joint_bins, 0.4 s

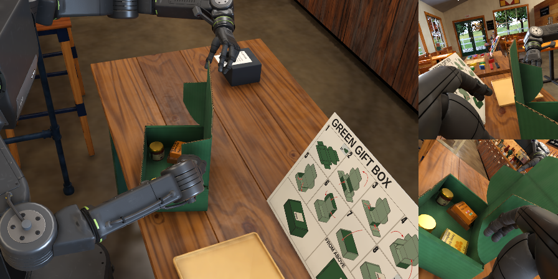R joints 53 56 -60 95 115 -58 -62, 499 -174 932, 3 26 -96, 13 96 26, 62, tips 12 2 104, 20 76 105, 5 78 105, -8 33 55, -18 33 50. L joints 71 39 -64 56 137 -79 -47, 581 171 1031, -36 -56 -75, -48 80 -37, 70, tips 12 2 105, 19 -79 107, 5 -81 105, -8 -34 55, -18 -33 50. Torso joints 731. Base. Camera 498 -998 1759, 5 76 -64, 100 -4 3

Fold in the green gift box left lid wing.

136 138 117 137 111 131 149 196 128 128 128 128 128 128 128 128 128 128 128 128 128 128 128 128 128 127 128 128 128 128 221 128 128 127 128 128 127 128 127 128 128 128 128 128 128 128 129 128 128 128
